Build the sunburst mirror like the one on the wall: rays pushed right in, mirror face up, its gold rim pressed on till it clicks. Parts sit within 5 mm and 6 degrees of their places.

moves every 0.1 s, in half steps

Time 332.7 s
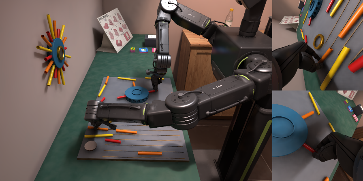C533 R527651483508597477475524594000t513531605i513549606m505538556r492535550l482534545e541553525 L458653411466594505486500401000t512470604i513452605m505463558r492466552l482468547e537595369

R481498494 Lm500500498
R481500494t501504499i501495499
R486500495t500501500i500498500 Lr499499499l500499499
R492500497t500499500i500501500 Lt501496499i501504499
Rt500499500
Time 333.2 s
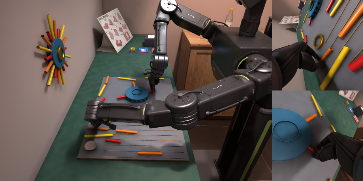C533 R524651482508597477475524594001t513530605i513549606m505538556r492535550l482534545e540554524 L458653411466594504486500401000t513470604i513452605m505463556r492466550l482466545e537594369

Rt500498500i500502500 L504496500t500496499m500500501
R500498500t500498500i499503500 L504484502500498500500
R502494500t500496500i499504500 L507468509500494500500
R504482498m500500501r500500501l500500501 L519450538500480500500e507456471
R509468489500492502500m500500502r500499503 L534440571500462500500
